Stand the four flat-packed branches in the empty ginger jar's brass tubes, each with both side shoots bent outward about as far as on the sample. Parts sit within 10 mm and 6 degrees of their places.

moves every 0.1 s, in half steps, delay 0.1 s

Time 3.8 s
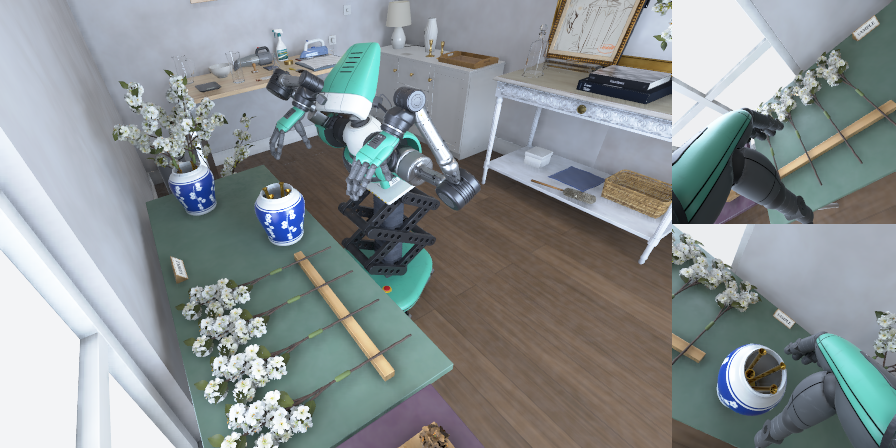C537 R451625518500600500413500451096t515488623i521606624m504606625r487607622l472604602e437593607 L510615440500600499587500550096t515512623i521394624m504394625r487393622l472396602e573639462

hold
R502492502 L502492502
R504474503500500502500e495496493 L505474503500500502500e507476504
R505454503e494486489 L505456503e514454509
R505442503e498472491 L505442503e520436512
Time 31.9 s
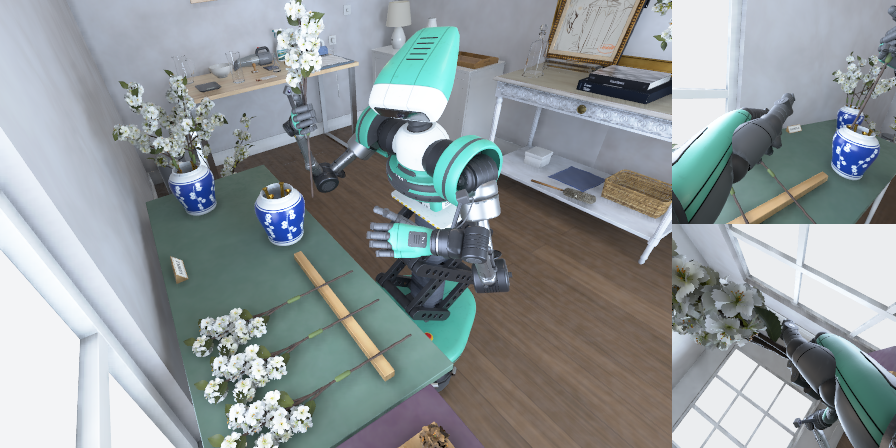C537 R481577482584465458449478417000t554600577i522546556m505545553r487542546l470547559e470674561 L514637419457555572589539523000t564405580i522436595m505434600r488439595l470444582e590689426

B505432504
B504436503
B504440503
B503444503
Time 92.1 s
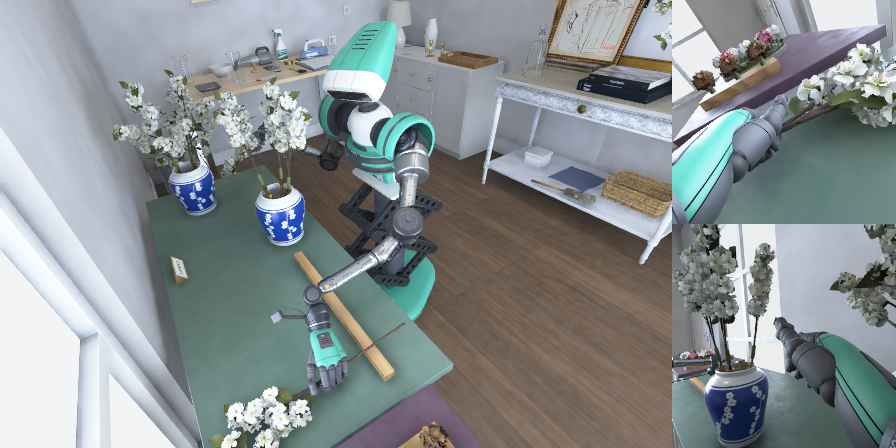C537 R415650582538545419448438441000t564596579i523564595m505566600r488562595l470556582e476691635 L472709358492592461457532584000t555401578i522441590m505451572r488453568l471452568e534658447

L498468500502492511500i500502498
L498468500502492511500
L496466501502492511500i500502497m500500499l500500499
L496464501503492513500i500502497
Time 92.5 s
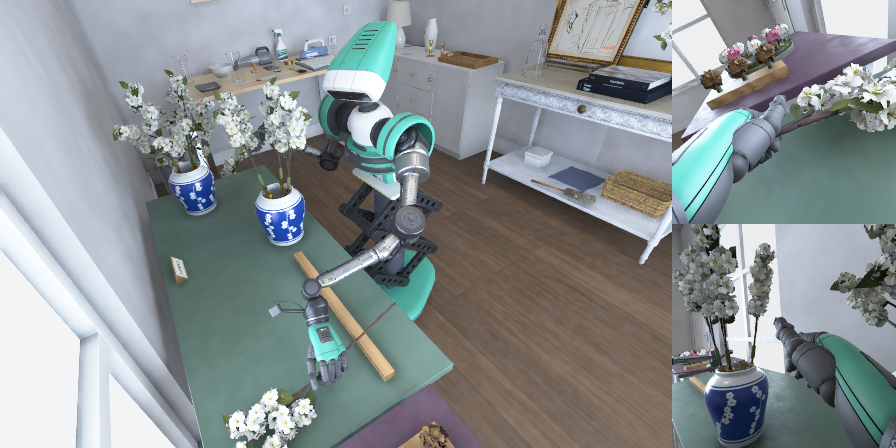C537 R415650582538545419448438441000t564596579i523564595m505566600r488562595l470556582e476691635 L471702358487592462450527582000t554400578i522443588m505450571r488453568l471452568e535656446

L495456505503494515500i500502497r500500499
L494446509504494519500i500502497m500500499l500500499
L493434523505498524500i500502497m500500499e535482487
L490424539505504526500m500500497r500500498e552480484
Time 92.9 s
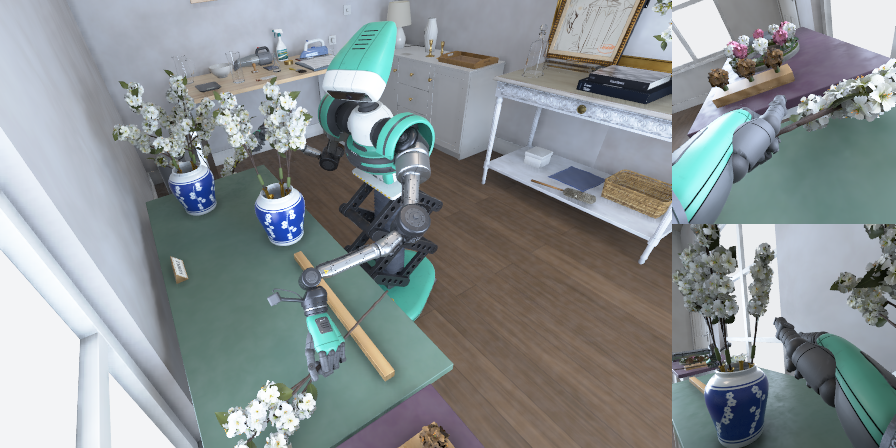C537 R415650581538545419448438441000t564596579i523564595m505566600r488562595l470556582e476691635 L469693360478591464443518580000t554400578i522445586m505451570r488453567l471452567e537654444

L488416557506514530500i500502497l500500499e568478485
L485412574506524532500r500500498e580476490
L483408584505530534500i500501497m500500497r500500498e583468493
L481410590506532532500i500501497r500500498l500500499e578464496
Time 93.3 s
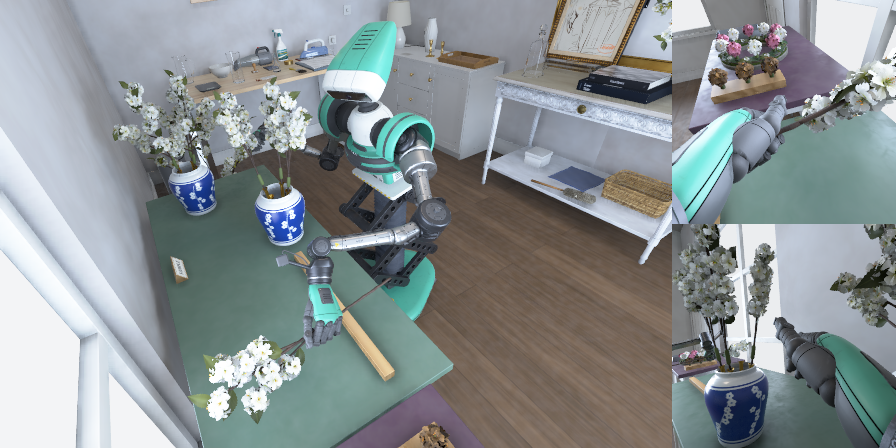C537 R414650581538545419448438441000t564596579i523564595m505566600r488562595l470556582e476691635 L465676372456585470450505587000t554400578i522447583m505451568r488454565l471452566e550650442

L481410590507532534500m500500498r500500498e574458499
L480410588507534534500i500501497m500500498r500500498e569452502
L480410588507534534500m500500498r500500498l500500499e565444503
L480410590507534534500i500501497m500500498
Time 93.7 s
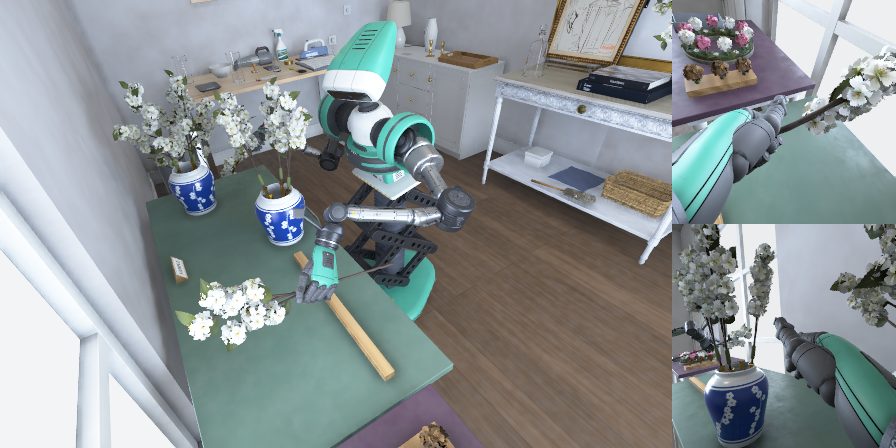C537 R415650582538545419448438441000t564596579i523564595m505566600r488562595l470556582e476691635 L460658391433573486471492596000t554400578i522447580m505451565r488454563l471452565e565642442

L480412590505534534500m500500498r500500498
L478412589505534534500i500501497m500500498l500500499
L478412589507534536500m500500498r500500498
L477414591507534536500i500501497m500500498
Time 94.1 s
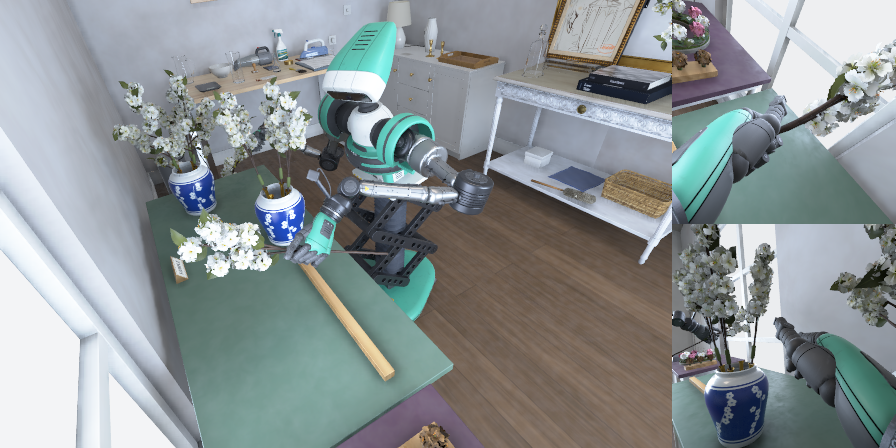C537 R415650582538545419448438441000t564596579i523564595m505566600r488562595l470556582e476691635 L455639410417556505496485599000t554400578i522448577m505451563r488455561l471452564e575630443

L477416591507534536500m500499498r500500498l500500499
L475416593507534536500i500501497m500499498
L473416592507536536500m500499498
L473418592506536538500i500501497r500500498l500500499
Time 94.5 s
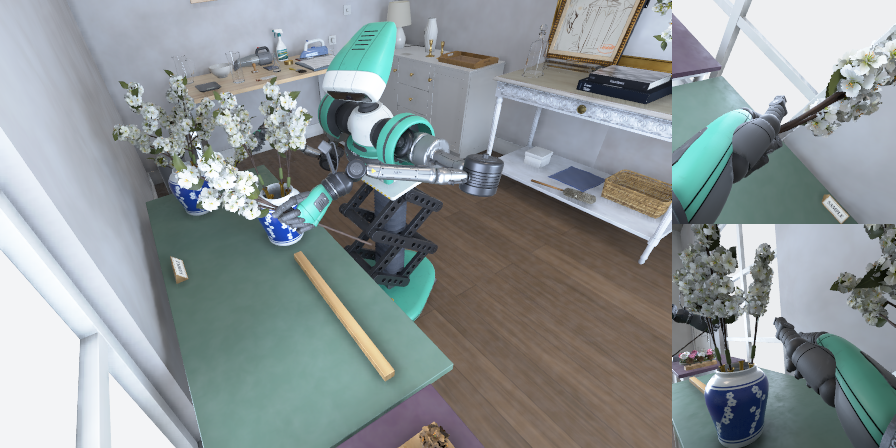C537 R415650582538545419448438441000t564596579i523564595m505566600r488562595l470556582e476691635 L450622430410534528523483596000t554400578i522449575m505452562r488455559l471452563e582619446

L473420592506536538500m500499498
L472422596506536538500i500501498m500499498
L470422596506536538500i500500498r500499498l500500499
L468424596506536538500i500500498m500499497e433580476
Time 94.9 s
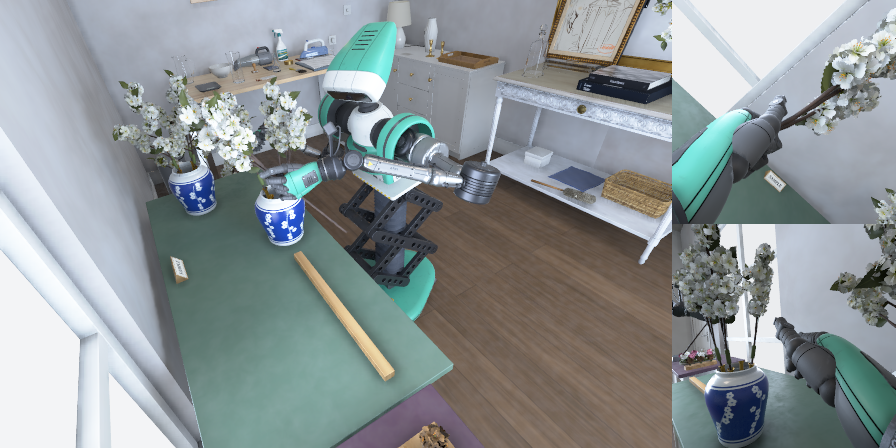C537 R415650582538545419448438441000t564596579i523564595m505566600r488562595l470556582e476691635 L444605450414509551550489586000t554400578i522449573m505452561r488456558l471452562e579624445

L468424596506534538500i500500498
L469424600505534538500i500500498r500499498l500500499
L469426600505536538500i500500498m500499497
L467426599506536538500i500500498
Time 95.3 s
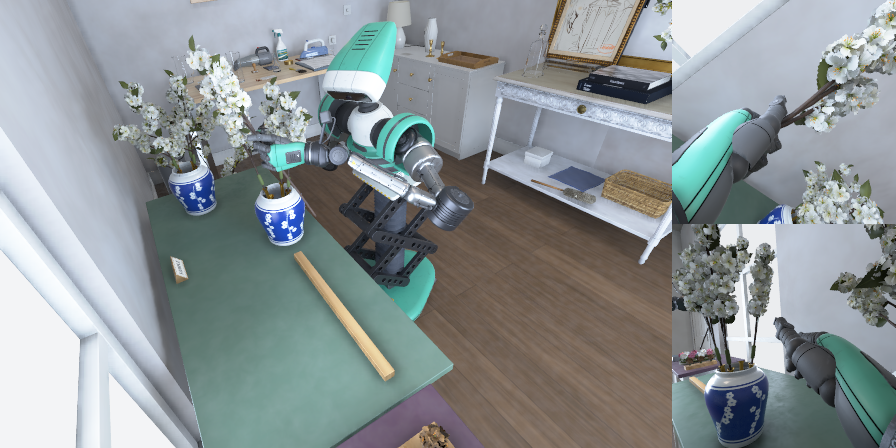C537 R415650581538545419448438441000t564596579i523564595m505566600r488562595l470556582e476691635 L438589470430486570571502571000t554400578i522449570m505453559r488455556l471452561e562640440

L466434597511536535500i500500498r499499498l500500499
L462448594515538528500i500500498m500499497
L462470586519540518500i500500498e411508514
L463496570523538509500i501500498r500499498l500500499e429512520
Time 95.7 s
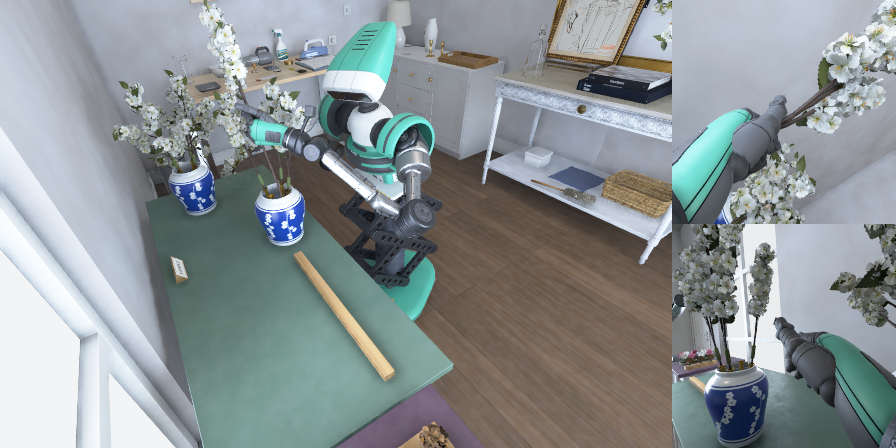C537 R414650582538545419448438441000t564596579i523564595m505566600r488562595l470556582e476691635 L431576491456467584585515550000t554400578i522449568m505454557r487456555l470452560e538649442

L469510553522532502500i501500498m500499497
L474516539519526498500i500500498
L482512527513518498500i500500498r500499498l500500499
L491506513506510499500i500500498m500499498
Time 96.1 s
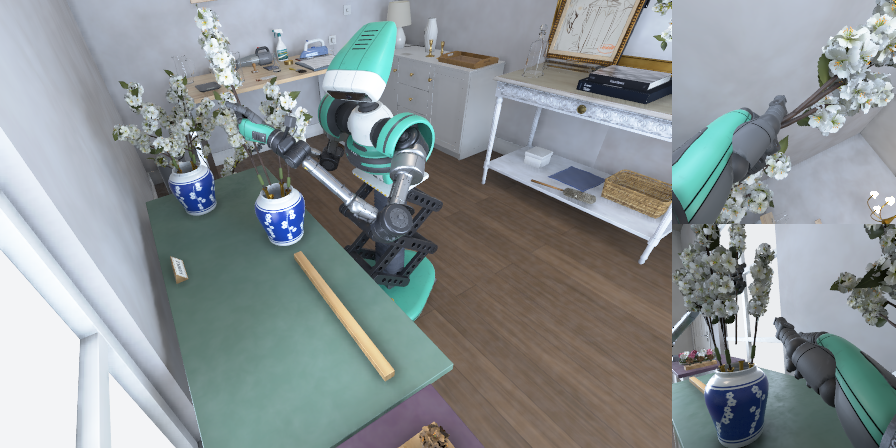C537 R415650582538545419448438441000t564596579i523564595m505566600r488562595l470556582e476691635 L426578502476454586594510532000t554400578i523449566m505455555r488456554l470452559e524654448

Li500500498m500499498
Li500500498r500499498
Lm500499498l500500499
L502506500
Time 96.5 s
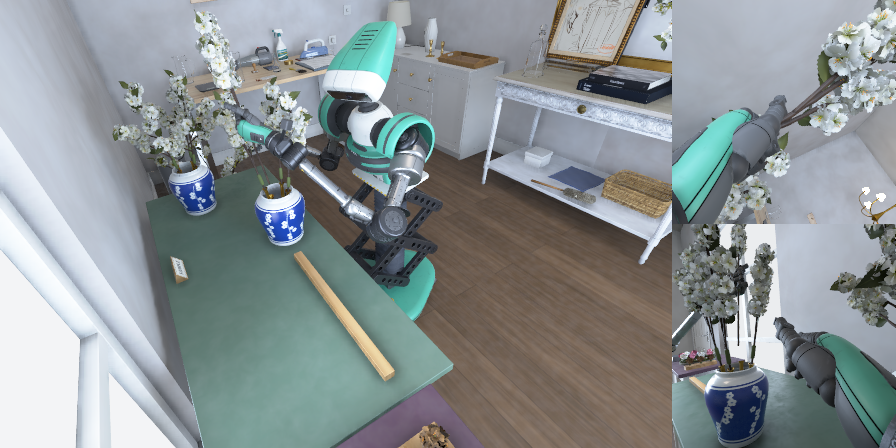C537 R415650582538545419448438441000t564596579i523564595m505566600r488562595l470556582e476691635 L425578502478453585595509530000t554400578i523449564m505455554r488457552l471452558e521658451

L502518502495498503500m500499498r500500499
L502528502493498505500i500500499
L504532501491500506500m500499499
L502524500
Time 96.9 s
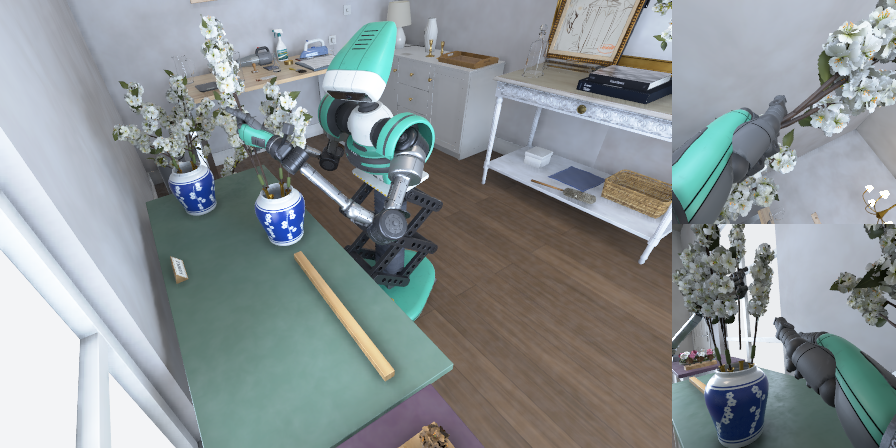C537 R415650582538545419448438441000t564596579i523564595m505566600r488562595l470556582e476691635 L425582503478455587595512530000t554400578i523450563m505455553r488457552l471453558e522661452

L502512500
L502502500498500502500m500499499
hold
hold
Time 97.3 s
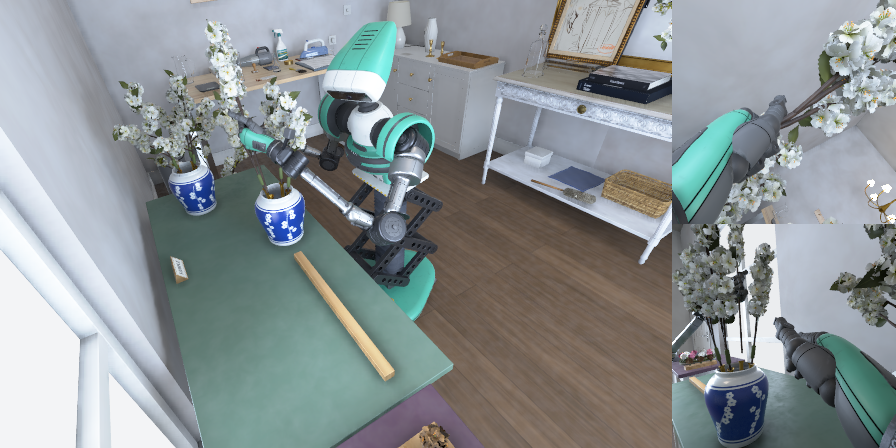C537 R415650582538545419448438441000t564596579i523564595m505566600r488562595l470556582e476691635 L426585503479457588594515529000t554400578i523450563m505456553r488457551l471452558e522665455

hold
R502492490506500493500 L500506502500500498500
R504484480513504486500 L499512504501500496500
R506476473520506482500 L499512504499500496500t501501500
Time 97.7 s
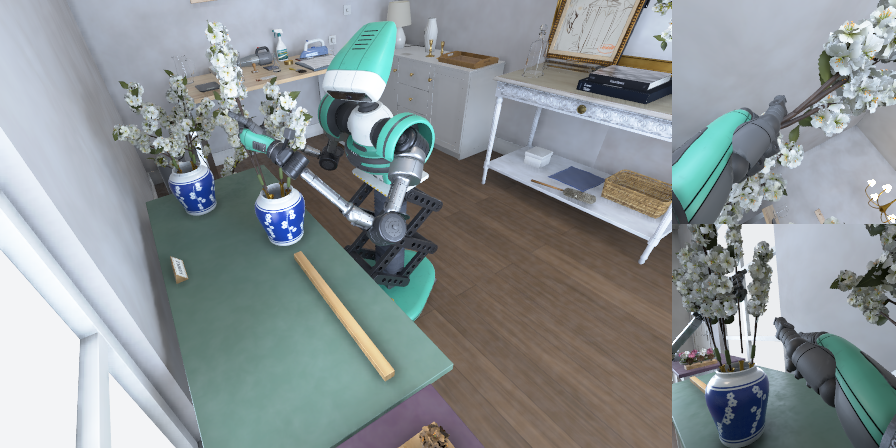C537 R415649580540546420446442439000t564596579i523564595m505566600r488562595l470556582e475691635 L425586503479457588595514529000t554400578i523450563m505456553r488457551l471452558e522665455

R506472469523508478500
R505466464526508475500
R506464460528508473500
R507464458530508473500
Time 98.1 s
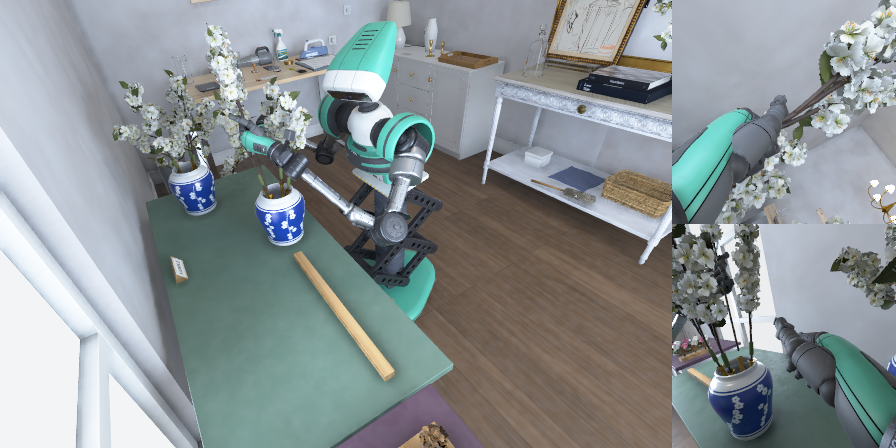C537 R416644574544552427435462434000t564596579i523564595m505566600r488562595l470556582e471686642 L425587503478458588595512530000t555400578i523450563m505456553r488457551l471452558e523665454

R507464458530510473500 Lt501500500
R507464458530510472500
R507464458528510473500
R508468461526508475500
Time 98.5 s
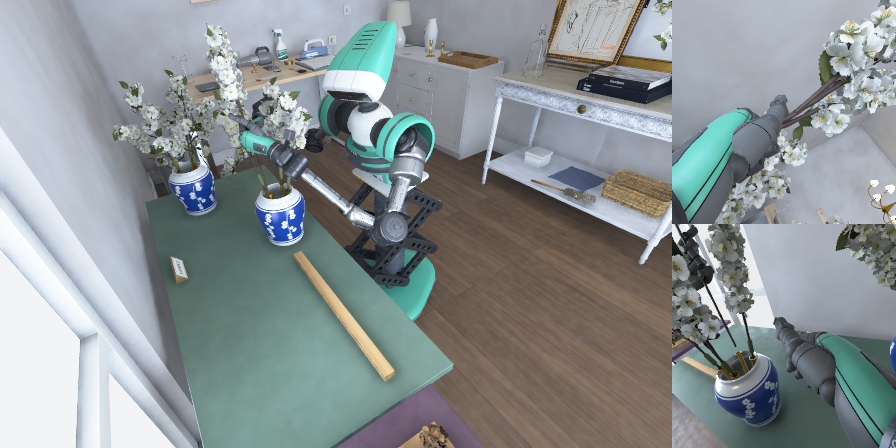C537 R417637566551558436426491433000t564596579i523564595m505566600r488562595l470556582e459674651 L425587503478457588595512529000t555400578i523450563m505456553r488457551l471452558e523665454

R507470467523508478500
R504476472521508480500
R502480478515506485500
R502488488508504491500
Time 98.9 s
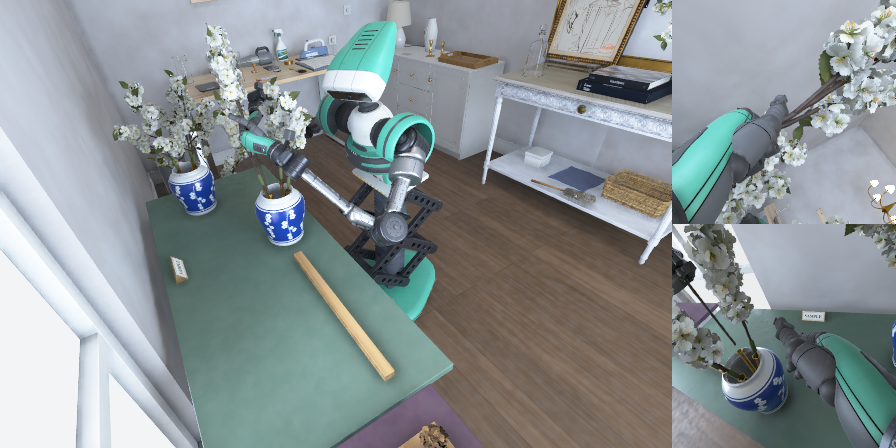C537 R419632559556560444423513437000t564596579i523564595m505566600r488562595l470556582e448657656 L425587503478457588595512529000t555400578i523450563m505456553r488457551l471452558e523665454

hold
hold
hold
hold
